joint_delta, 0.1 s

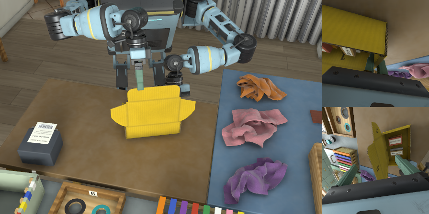R joints 139 15 -81 79 87 -96 -26, 597 -45 276, 34 2 -94, -94 1 -34, 110. L joints 111 32 -90 116 44 -87 88, 550 106 44, 58 2 -81, -4 100 0, 9. Torso joints 344. Camera 1501 -100 1033, -71 10 -70, 12 99 2

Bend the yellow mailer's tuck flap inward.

R496489498470495504459500 L494493498517493485517497
